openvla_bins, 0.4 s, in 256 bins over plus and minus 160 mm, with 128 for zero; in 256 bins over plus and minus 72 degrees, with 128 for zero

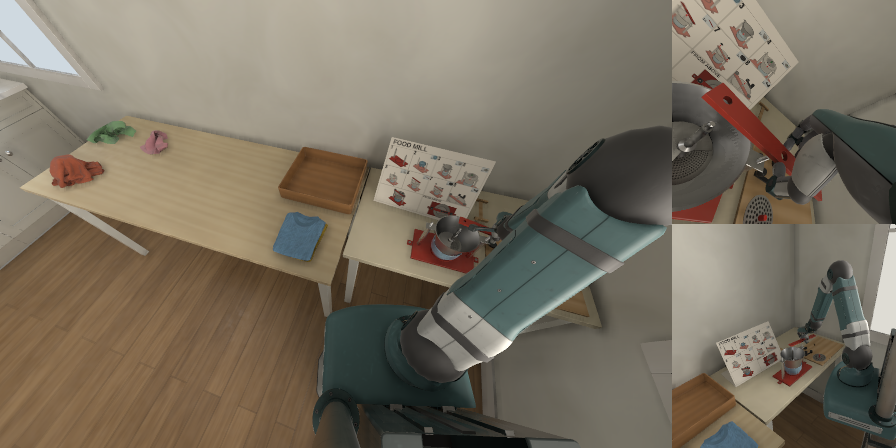R 538 37 762, 22 54 81, 57 -75 34, 12, tips 17 27 107, 18 65 108, 6 44 65. Base. Head 2 56. Camera 863, 0 -55 -83

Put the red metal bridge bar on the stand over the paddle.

81 109 143 131 122 121 0 128 128 128 128 128 128 128 128 128 128 128 128 128 128
